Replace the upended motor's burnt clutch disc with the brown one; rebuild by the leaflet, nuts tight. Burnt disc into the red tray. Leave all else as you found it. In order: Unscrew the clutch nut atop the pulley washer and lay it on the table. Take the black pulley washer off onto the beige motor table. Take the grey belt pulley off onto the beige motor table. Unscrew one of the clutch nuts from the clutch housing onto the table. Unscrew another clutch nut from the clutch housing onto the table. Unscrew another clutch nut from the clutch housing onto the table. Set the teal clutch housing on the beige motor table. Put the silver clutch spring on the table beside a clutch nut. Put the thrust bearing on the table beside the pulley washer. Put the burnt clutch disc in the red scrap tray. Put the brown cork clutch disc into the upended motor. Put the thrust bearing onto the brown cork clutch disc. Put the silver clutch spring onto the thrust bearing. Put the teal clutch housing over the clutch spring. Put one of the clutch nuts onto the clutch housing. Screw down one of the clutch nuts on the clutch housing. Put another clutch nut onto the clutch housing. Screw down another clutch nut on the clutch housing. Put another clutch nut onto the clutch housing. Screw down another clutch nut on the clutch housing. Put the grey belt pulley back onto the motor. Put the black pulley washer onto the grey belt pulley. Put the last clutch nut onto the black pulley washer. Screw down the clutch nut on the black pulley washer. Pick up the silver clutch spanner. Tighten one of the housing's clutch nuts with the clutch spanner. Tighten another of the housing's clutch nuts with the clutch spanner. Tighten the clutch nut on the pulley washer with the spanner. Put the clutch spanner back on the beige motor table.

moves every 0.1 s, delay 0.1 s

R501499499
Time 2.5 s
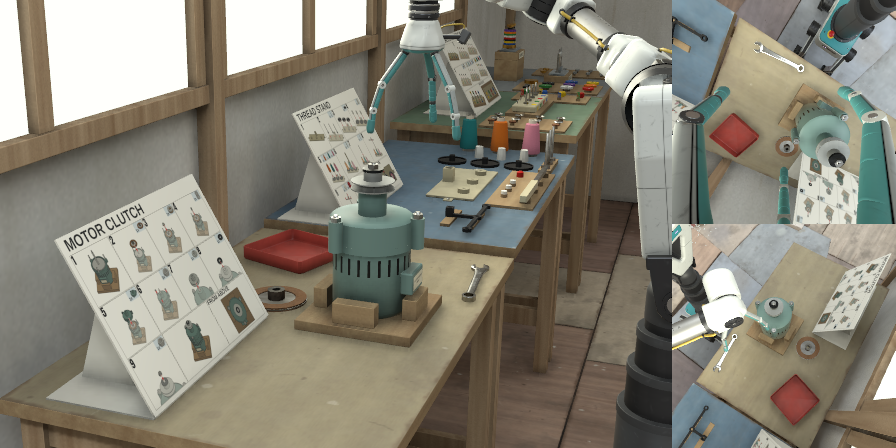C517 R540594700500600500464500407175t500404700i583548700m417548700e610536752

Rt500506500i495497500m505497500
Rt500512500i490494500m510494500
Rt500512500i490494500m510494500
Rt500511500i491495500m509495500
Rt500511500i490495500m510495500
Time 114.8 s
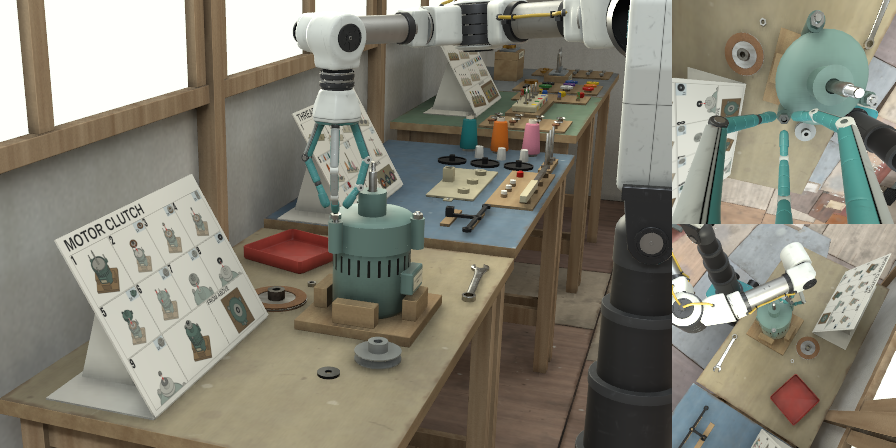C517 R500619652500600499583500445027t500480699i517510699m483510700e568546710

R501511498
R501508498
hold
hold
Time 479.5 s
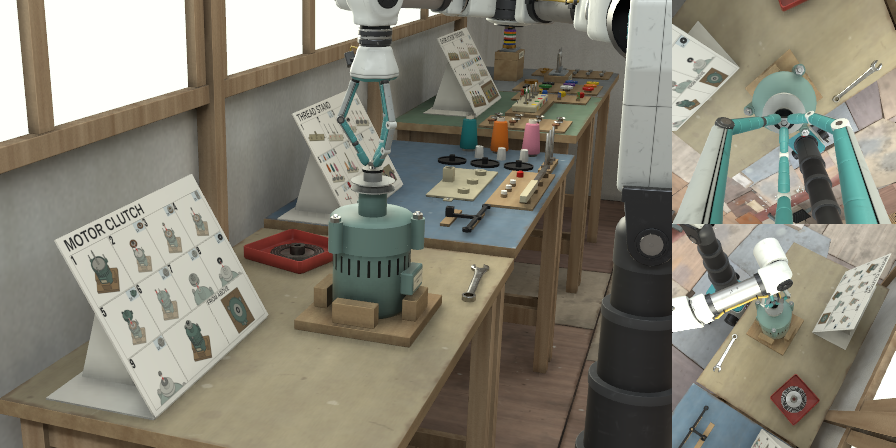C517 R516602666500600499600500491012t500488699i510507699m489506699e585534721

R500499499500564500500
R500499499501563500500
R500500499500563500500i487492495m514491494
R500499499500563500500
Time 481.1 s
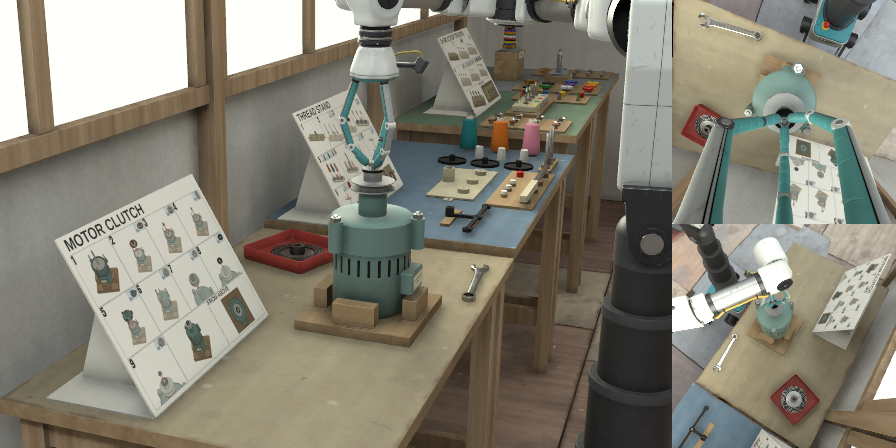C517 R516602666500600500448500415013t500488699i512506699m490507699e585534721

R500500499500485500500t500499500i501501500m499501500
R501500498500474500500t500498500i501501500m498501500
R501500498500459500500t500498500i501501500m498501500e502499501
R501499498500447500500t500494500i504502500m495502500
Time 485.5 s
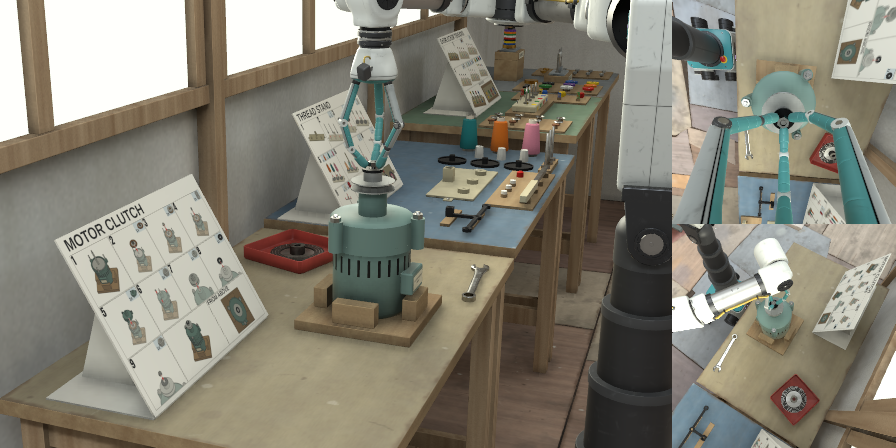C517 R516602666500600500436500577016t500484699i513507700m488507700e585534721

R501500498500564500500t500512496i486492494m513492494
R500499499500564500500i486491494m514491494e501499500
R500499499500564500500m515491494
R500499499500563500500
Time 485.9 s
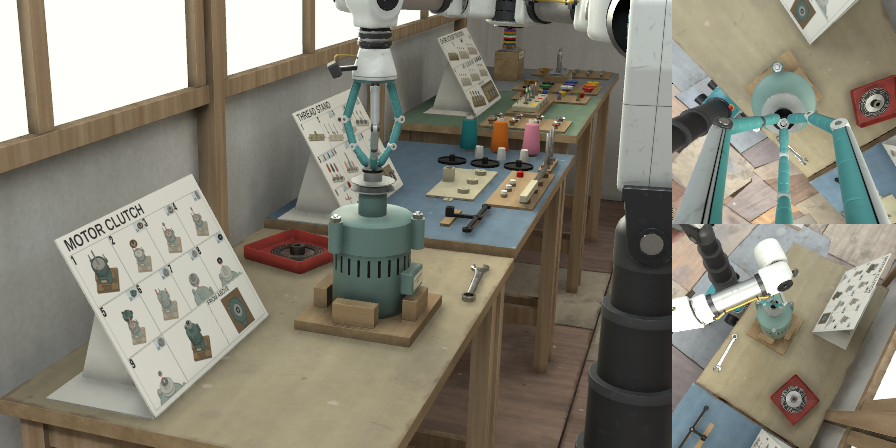C517 R516603666500600500509500600013t500487699i511506699m489506699e585535721

R501499499500563500500i488491495m515492494
R501499499500564500500m514492494
R500499498501564500500e503498502
R500499498501564500500
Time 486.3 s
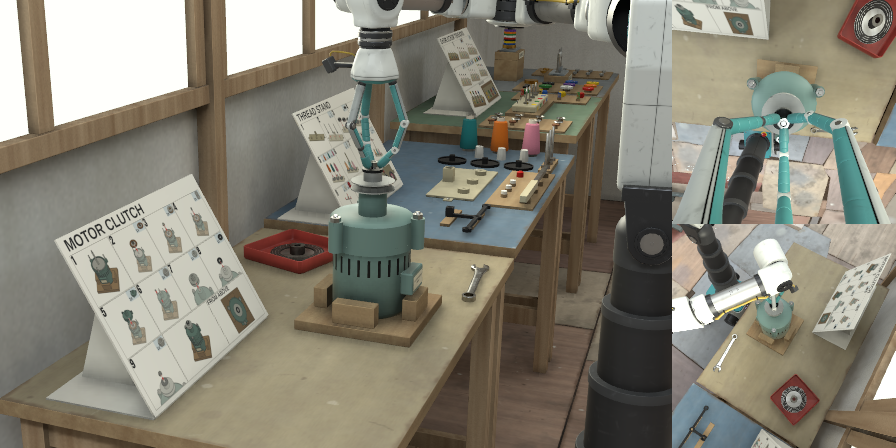C517 R516603666500600499577500564013t500487699i511506699m489506699e585535721

R500499498500564500500
R500499499500564500500
R501499499500564500500
R500499499500563500500e501499500
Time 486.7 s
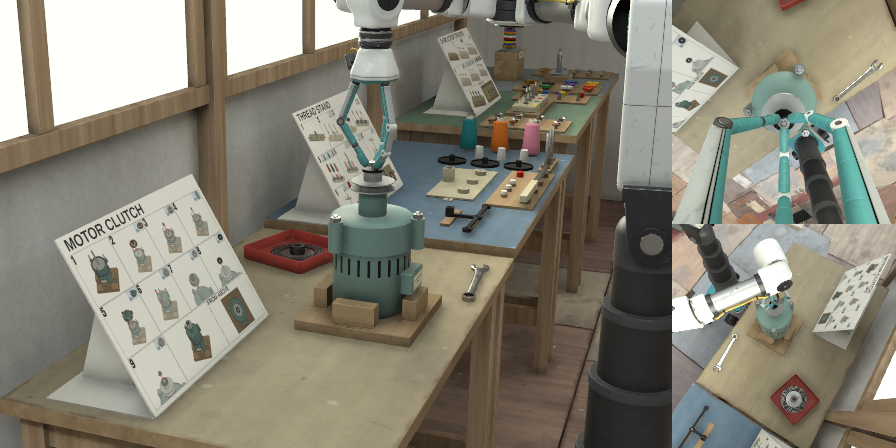C517 R516603666500600499600500491013t500487699i511506699m489507699e585535721

R500499499500563500500
R501499499500564500500m514490494
R501499499500564500500
R501499499500564500500
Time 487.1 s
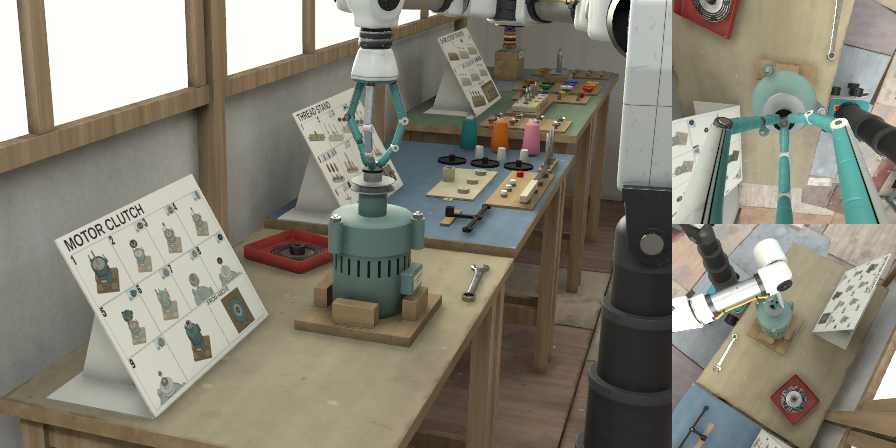C517 R516603666500600499572500430013t500487699i511506699m489507699e585534721

R501499499500564500500e501498500
R501499499500564500500
R501499499500563500500
R501499499500560500500
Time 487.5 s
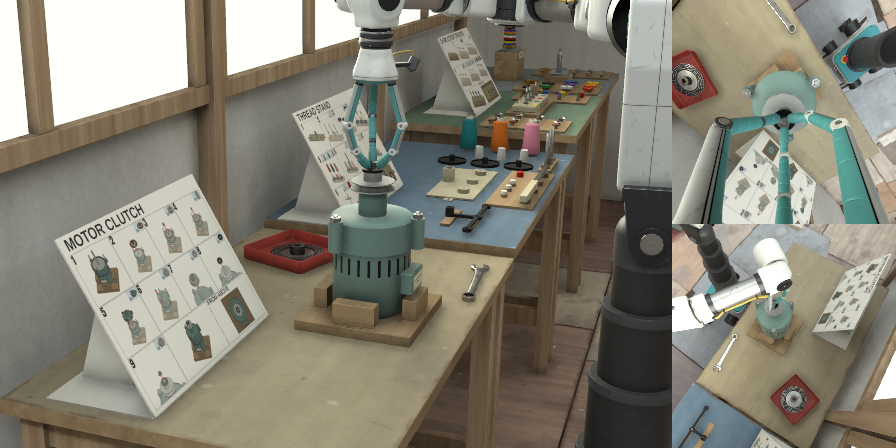C517 R516603666499600500492500400013t500487699i511506699m489507699e585534721

R501499499500542500500
hold
hold
hold
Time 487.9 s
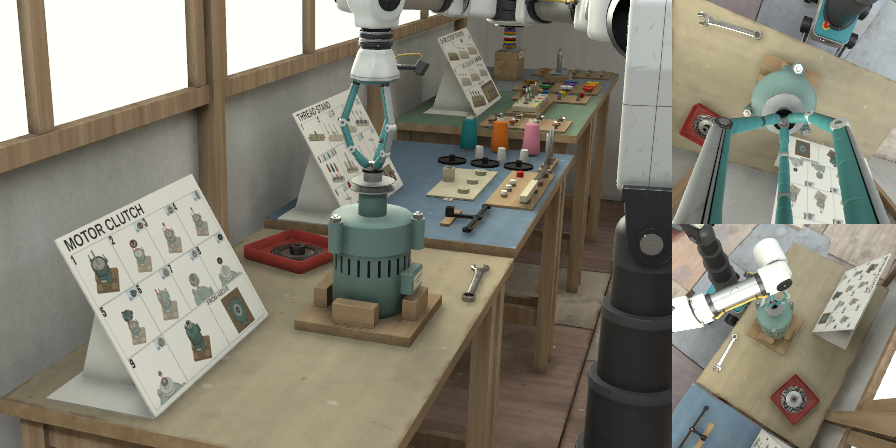C517 R516603666499600500448500415013t500487699i511506699m489507699e585535721

hold
R501499499500498500500t500505499i493495498m507495498
R501499499500495500500t500501500i500500501m500500501
R501499499500485500500t500499500i501500500m499500500
R501499499501475500500t500498499i501500499m499501499
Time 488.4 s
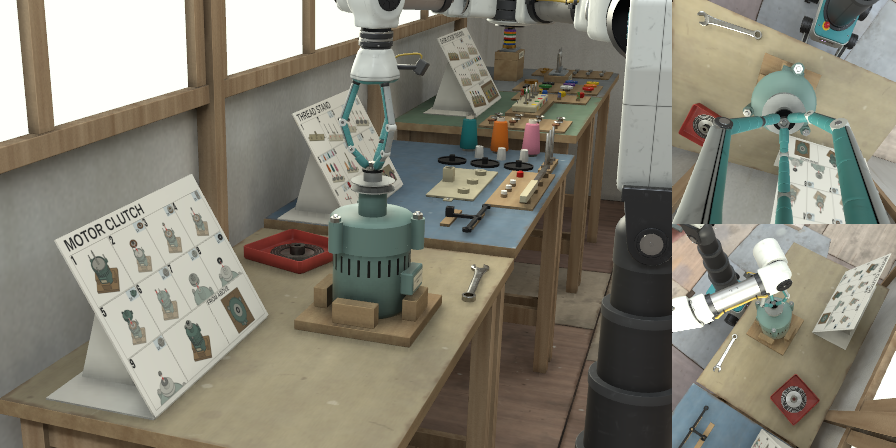C517 R516603666499600500450499413014t500486699i512507700m489507700e585535722

R501499499501460500500t500497500i502501499m499501499e502498501
R501499498500447500500t500497500i502501500m498501500
R501499498500440500500i503502500m497502500
R500500498500437500500i502501500m498501500
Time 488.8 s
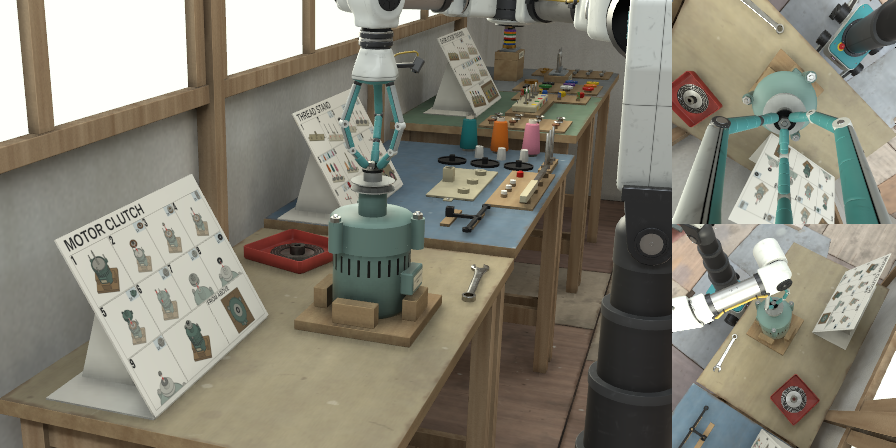C517 R516603666500600500491500400019t500483699i514508699m487508699e585534721

R500499499500437500500t500499500i502501500m498501500
R500499499500436500500i501501500e502499501
R501499499500436500500t500498501i501501500
R501499499501436501500m499501500
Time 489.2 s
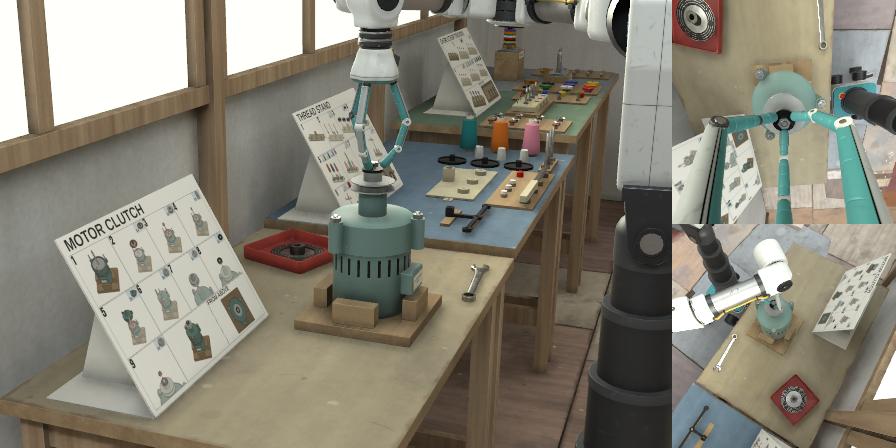C517 R516603666500600499563499422024t500482699i516509699m484509699e585535721

R501499498501437501500
R501499498500437500500
R501499498500437500500e502499501
R500499499500436500500
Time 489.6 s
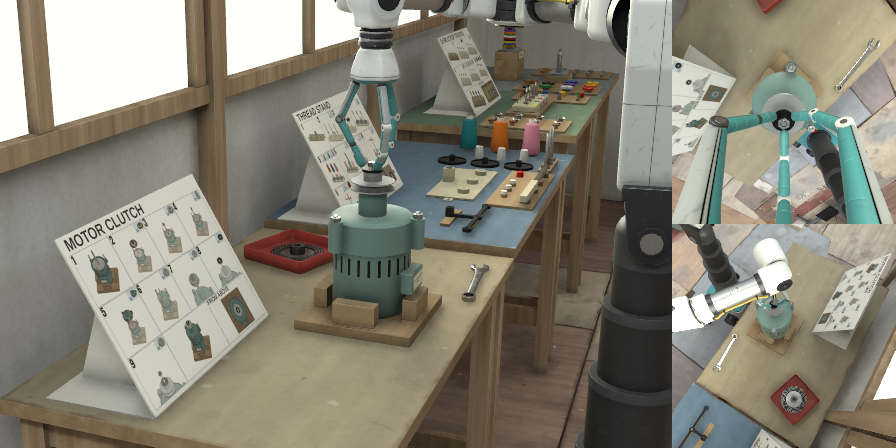C517 R516603666500600500598500480026t500480700i517510699m483510699e585535721

R500499499500436500500
R501499499500436500500
R501499498500437500500
R501499498500437500500
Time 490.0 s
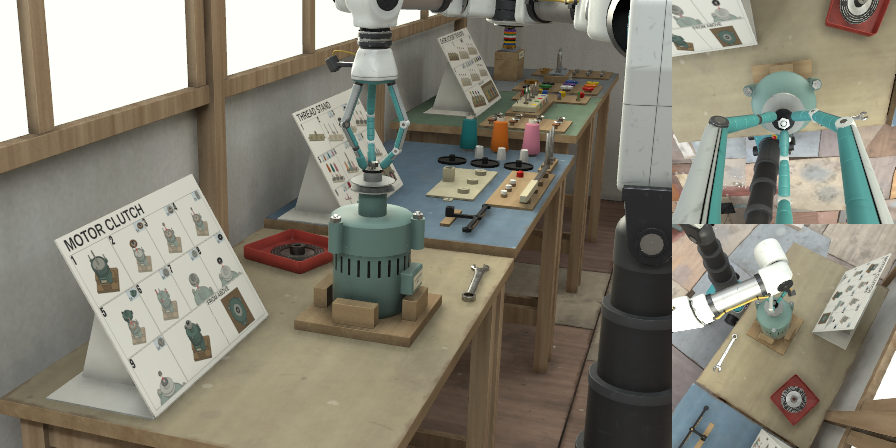C517 R516603666500600500578500563027t500480700i517510699m483510699e585535721

R501499498500436500500e502499501
R500499499500436500500
R500499499500436501500
R501499499500437500500
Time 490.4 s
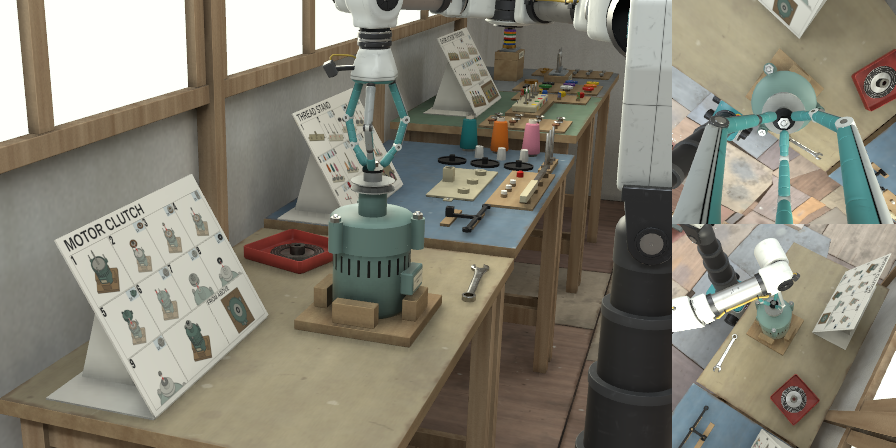C517 R516603666501600500511500599027t500480700i517510699m483510699e585534721

R501499499500437500500
R501499498500437500500e502499501
R501499498500436500500
R501499498500436500500
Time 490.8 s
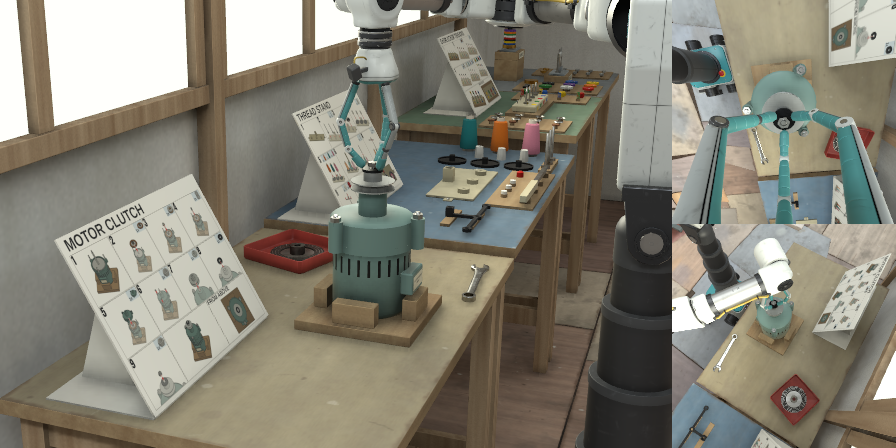C517 R516603666500600500438500579027t500480700i517510699m483510699e585535721

R501499499500436500500
R501500499500440500500
R501499499500458500500
hold
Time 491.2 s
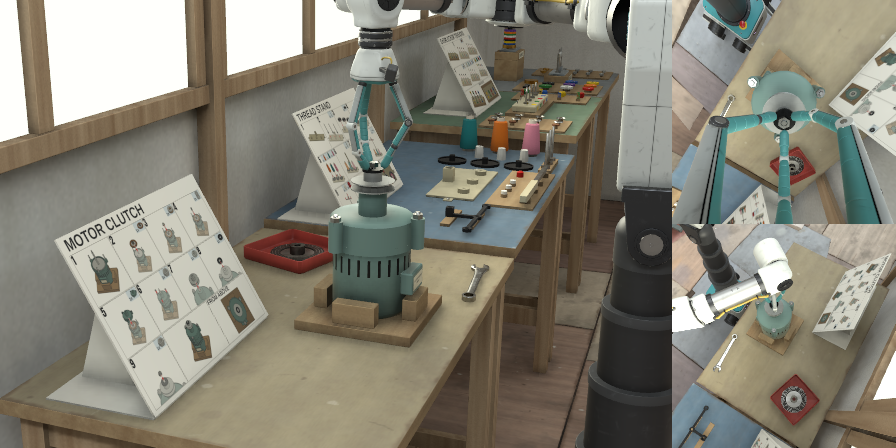C517 R516603666500600500401500513027t500480700i517510699m483510699e585535721

hold
hold
hold
R500499498500486500500e502497501
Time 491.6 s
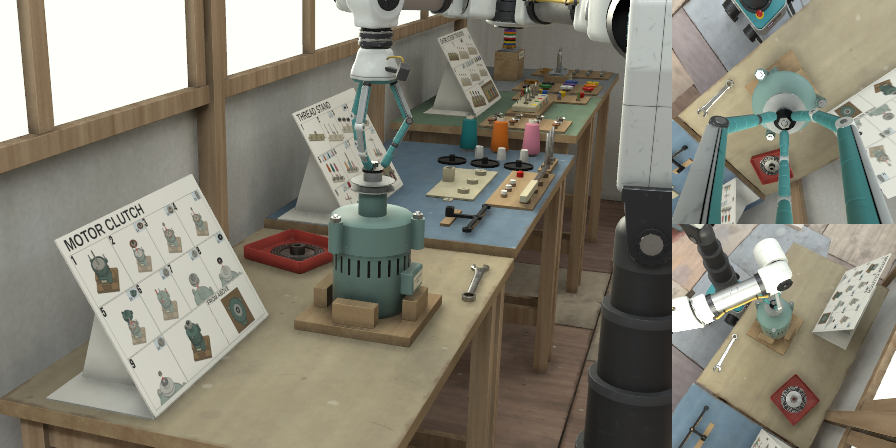C517 R516603666500600500400500494027t500480700i517510699m483510699e585535721

R500499498500473500500
R501499499500475500500
R501500499
hold
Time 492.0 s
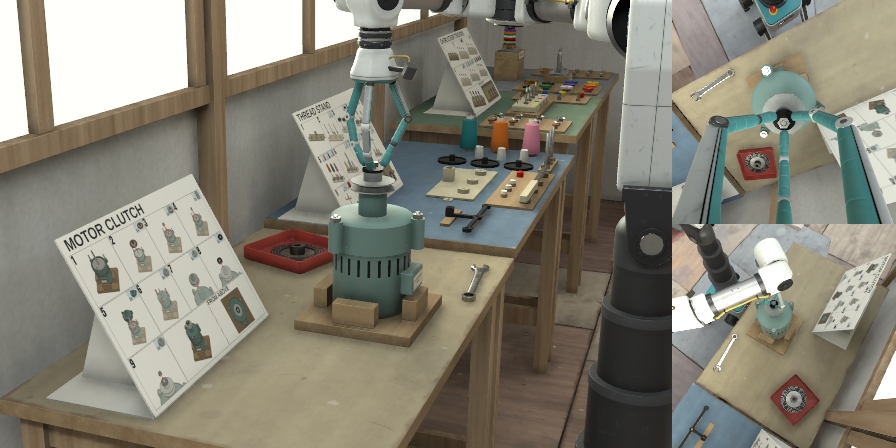C517 R516603666500600500404500472027t500480700i517510699m483510699e585534721

hold
hold
R501499498500502500500t500505500i496498500m504497500
R501499499500506500500
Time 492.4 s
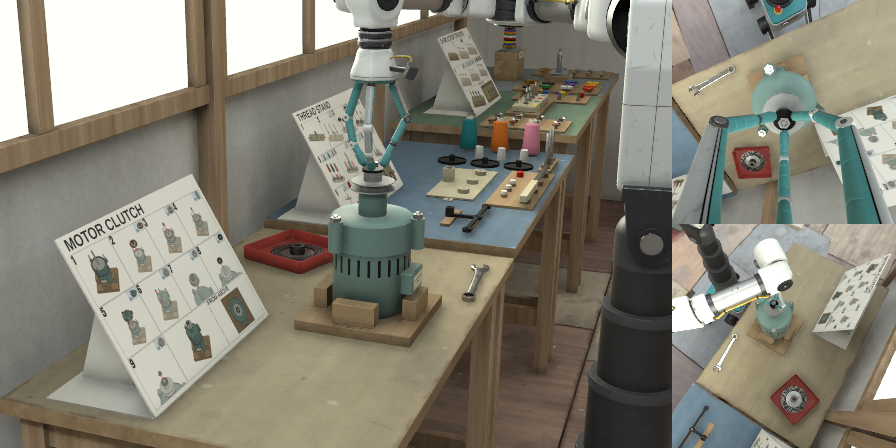C517 R516603666500600500405500469026t500481700i517510699m483510699e585534721

R501499499501515500500t500505500i496498500
R501499499501526500500t500505500i496498500m504498500
R501499498500541500500t500505500i496498500m504498500
R501499498500555500500t500501500i499500500m504498500
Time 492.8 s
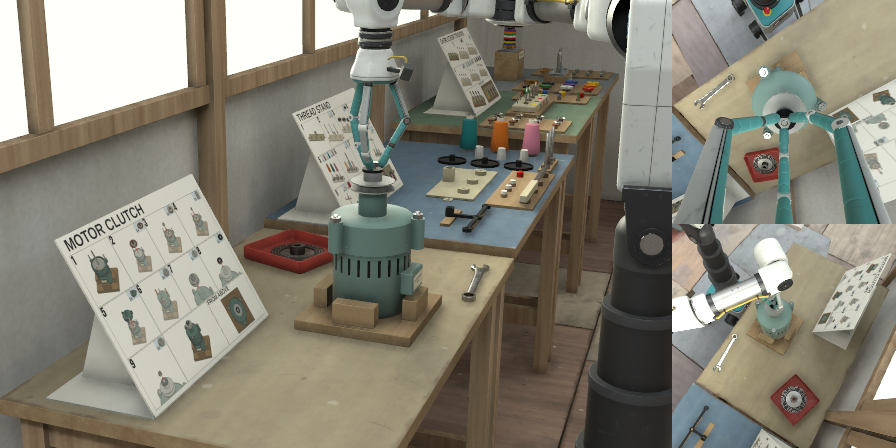C517 R516603666500600500400500490015t500487700i513507700m488507699e585535721

R500499498500563500500t500503499i496498499m503498499e502499501
R500499498500566500500t500508497i490495496m508494496
R500499498500567501500t500512495i485492494m512491494
R501499499500567500500t500513495i485493494m513491494
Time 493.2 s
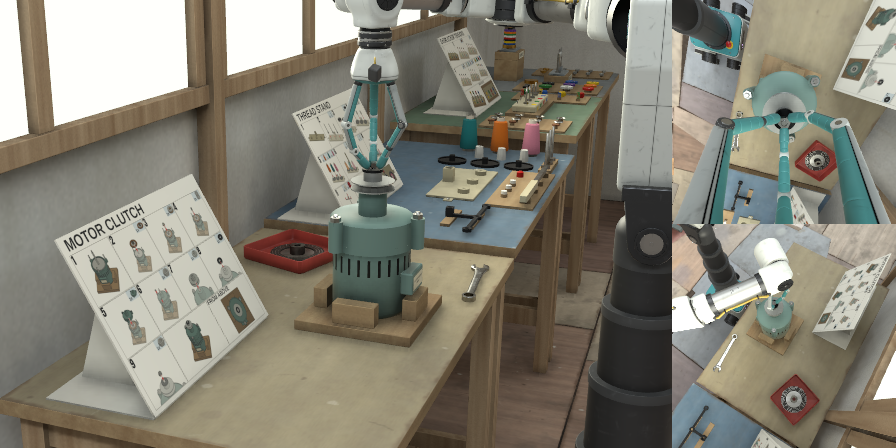C517 R516603666501600500421501561013t500488700i512506700m489507699e585534721

R500499499500567500500t500512496
R500499499500567500500t500511496e501499500
R500499499501567500500
R501498499501567500500
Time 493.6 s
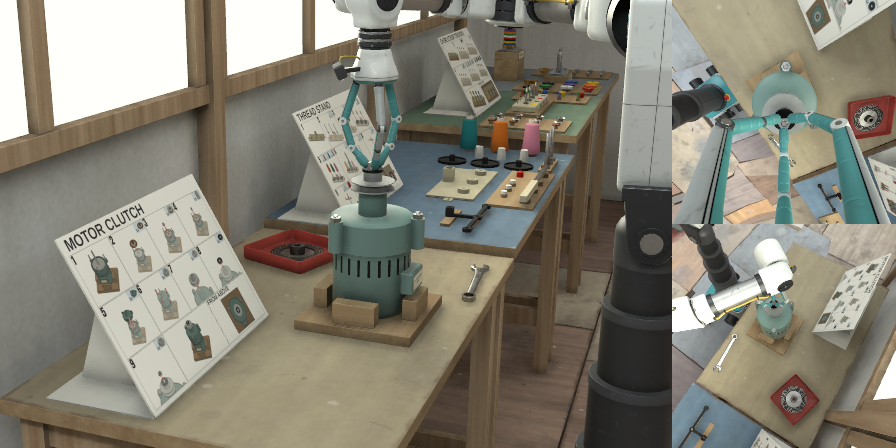C517 R516603666500600500491500600012t500488699i511506699m489506699e585535721

R501499499500567500500
R501499499500567500500
R501499499500567500500e504498502
R501498499501567500500
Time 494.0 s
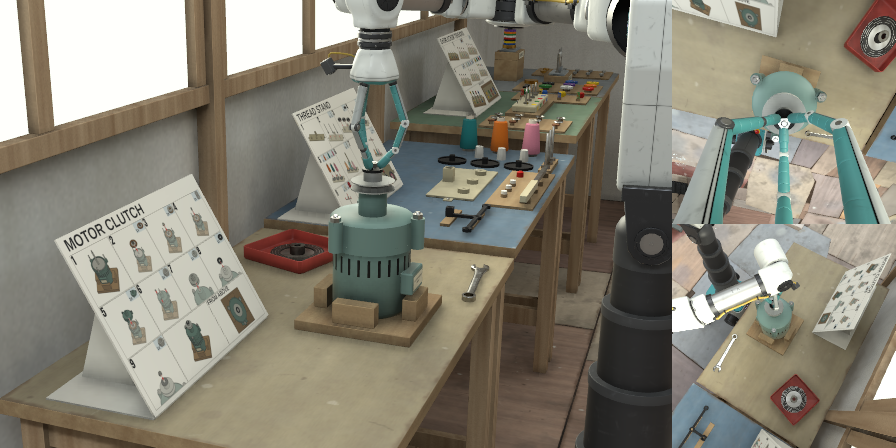C517 R516603666500600499559500581012t500488699i511506699m489506699e585535721

R501498499501567500500
R501499499500567500500
R501499499500567500500
R501498499500567500500
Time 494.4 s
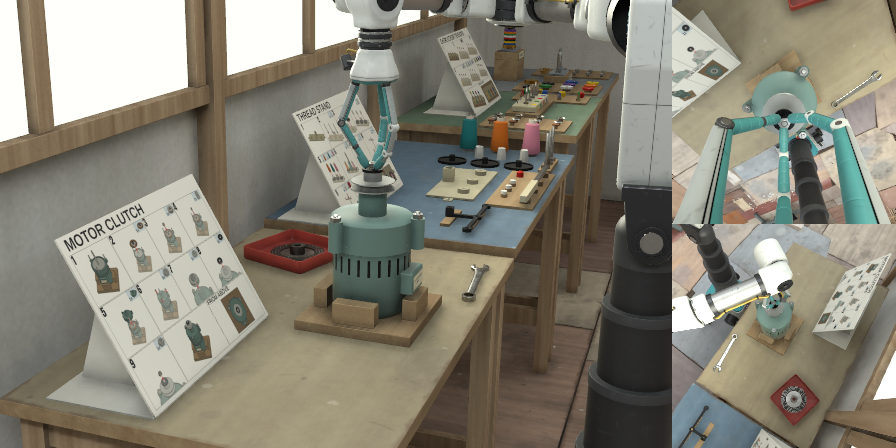C517 R516603666500600499600500501012t500488699i511506699m489506699e585534721

R501498499500566500500i487492495m514493495e501498500
R501498499500566500500
R501498499500567500500
R502498499500567500500m514491494
